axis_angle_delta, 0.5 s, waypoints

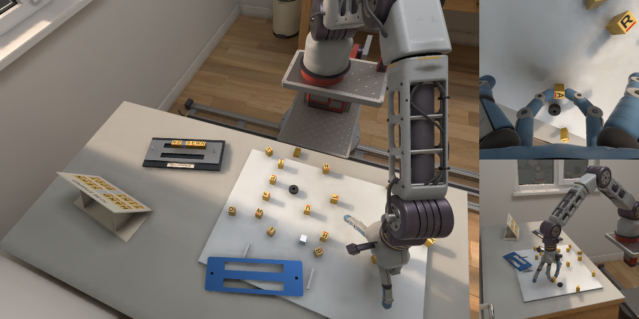R 901 267 39, 0 -1 -100, -82 -57 1, 126, tips 18 -98 131, 18 104 128, -18 16 148, -18 -15 148. Camera 1184 109 758, -50 -29 -82, -39 92 -8

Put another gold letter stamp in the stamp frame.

position: 0.0 -0.1 1.1; index: 0.0 0.0 0.1; middle: 0.0 -1.1 -0.2; ring: 0.0 1.3 -0.2
